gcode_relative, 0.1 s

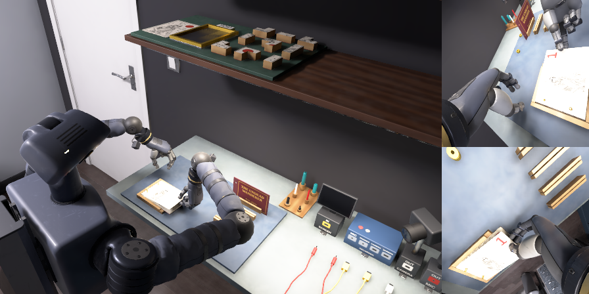R 476 94 62, -30 71 -64, 7 -65 -75, 7, tips 15 38 124, 24 60 125, 6 60 126, -10 43 56, -22 41 51. L 526 274 102, 0 0 -100, -77 64 0, 32, tips 15 -23 125, 24 -70 125, 6 -70 125, -10 -40 67, -21 -39 59. Base. Camera -145 -678 1002, 60 56 -57, 69 -72 3

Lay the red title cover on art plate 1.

T1 G91 G1 X0.3 Y-1.6 Z11.1 A1.3 B0.2 C0.0 S16.2
T1 M100 (thumb) 0.0 -1.7 0.0
T1 M100 (index) 0.0 0.9 -0.1
T1 M100 (ring) 0.0 -0.5 1.5
T1 M100 (little) 0.0 -0.5 1.0
T2 G91 G1 X0.0 Y0.0 Z0.0 A0.0 B0.0 C0.0 S32.4
